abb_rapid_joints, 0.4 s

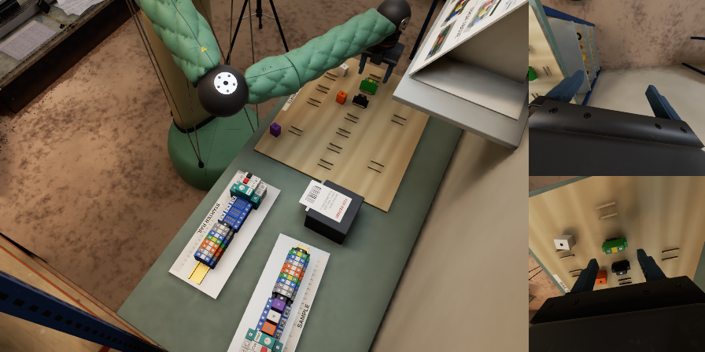R joints 63 10 -84 94 -117 93 -26, 661 202 94, 0 0 -100, 95 31 0, 69. L joints 6 106 -25 129 91 -66 34, 498 548 253, 0 0 -100, 0 100 0, 110. Torso joints 866. Base. Camera 1075 -625 953, -37 34 -86, 67 74 0
T_ROB_R: MoveAbsJ [63.5,9.5,-84.1,94.3,-116.6,92.5,-25.6], vmax, fine, tool0;
T_ROB_R: g_MoveTo 68.7;
T_ROB_L: MoveAbsJ [5.7,105.9,-24.5,128.6,91.1,-65.6,34.4], vmax, fine, tool0;
T_ROB_L: g_MoveTo 110.0;
Set_torso [866.0];
Set_base [0.0,0.0,0.0];

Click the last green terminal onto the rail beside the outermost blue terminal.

T_ROB_R: MoveAbsJ [61.3,9.2,-85.5,92.2,-118.9,90.2,-27.1], vmax, fine, tool0;
